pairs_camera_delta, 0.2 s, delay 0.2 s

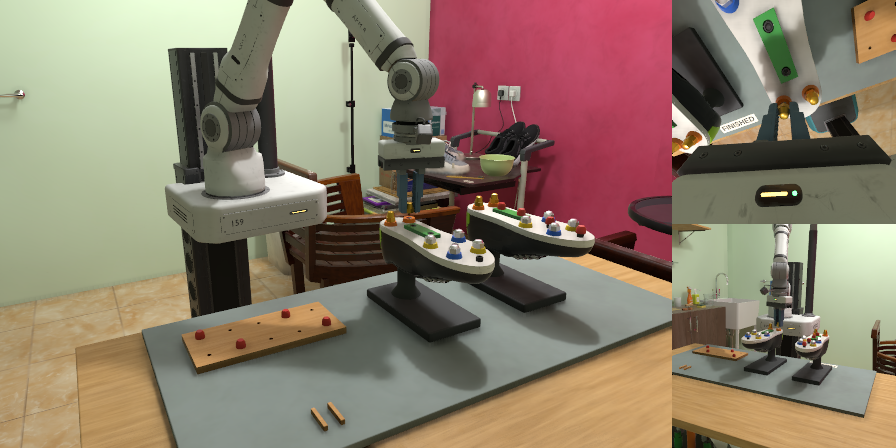R 136 -34 946, 1 95 31, -98 7 -16, 14. Base. Camera 445, -2 -95 -30

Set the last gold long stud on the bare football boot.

position x=+0 y=+9 z=+3 grip=-14 | base forward=+0 left=+0 turn_left=+0.0
